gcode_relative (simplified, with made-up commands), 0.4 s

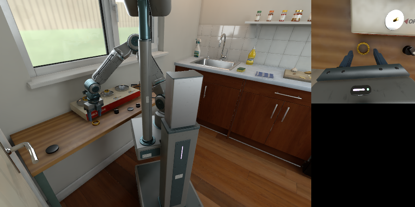R 187 443 58, 12 13 -98, 69 -73 -1, 63. Base. Camera -701 273 605, 85 -23 -48, -26 -97 0

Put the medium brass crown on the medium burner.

G91 G1 X2.2 Y0.9 Z-34.0
